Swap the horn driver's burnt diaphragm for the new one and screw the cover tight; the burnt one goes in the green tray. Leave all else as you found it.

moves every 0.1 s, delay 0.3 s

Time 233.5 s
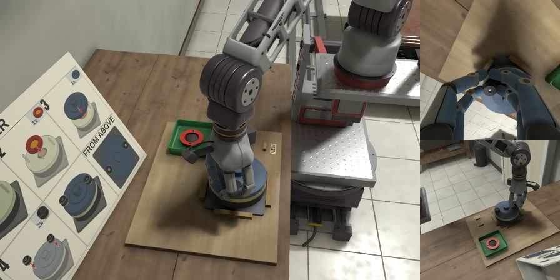C541 R505654392500600500457500590006t518487643i518509643m482518647r482482647e559546454

R499500502500513500500t500523486i500469477m500455469r500546468
R499499501501506500500t500515491i500479486m500460474r500541474
Rt500509495i500487493m500467482r500534482
R500499500t500503499i500495499m500475489r500525489
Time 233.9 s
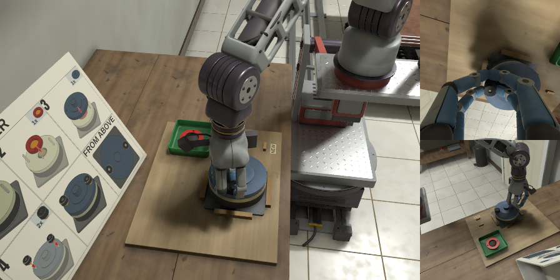C541 R505654394500600500488500599000t518493640i518503638m482517646r482483646e559545454

Rt500496502i500504503m500484494r500516494
Rt500489504i500513506m500494498r500506498
Rt500489504i500515506m500497499r500504499
Rt500502499i500498499m500483493r500518493
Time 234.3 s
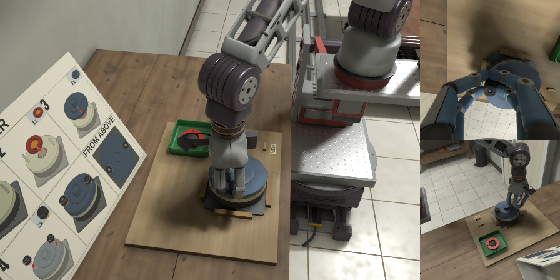C541 R505654394500600500491500600000t518492641i518504640m482517646r482483646e559546454

Rt500520490i500474484m500465481r500536481
Rt500530482i500460471m500454468r500546468
Rt500522487i500471479m500455469
Rt500514492i500481488m500461476r500540476
